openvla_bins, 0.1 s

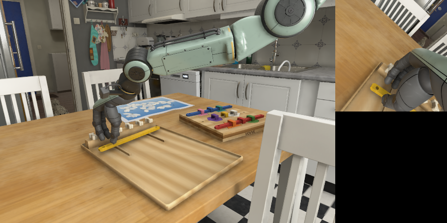R -182 77 701, -2 95 32, -75 -23 63, 22, tips 19 36 148, 31 77 150, 8 77 150, -14 48 79. Camera 321, -2 -96 -28

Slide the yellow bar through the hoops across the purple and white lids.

128 133 129 128 128 128 48 128 128 128 128 128 128 128 128 128 128 128 128
